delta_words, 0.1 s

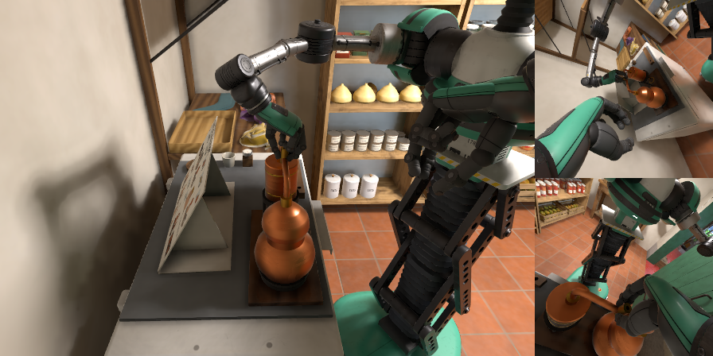R 39 388 686, 0 100 4, 100 0 -6, 10, tips 15 33 124, 23 57 125, 6 58 125, -11 43 56, -22 42 51. L 200 226 344, -41 90 -12, 29 1 -96, 22, tips 15 -28 124, 24 -65 125, 7 -65 125, -10 -40 66, -21 -39 60. Base. Camera 1564, 0 55 83, 100 0 0

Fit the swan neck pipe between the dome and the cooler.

R up 1 away 1 close 1t500499500i500501500m500501500r500500500l501500500 L right 0 close 1t500500500i500500500r500500500l500500500 B500500500
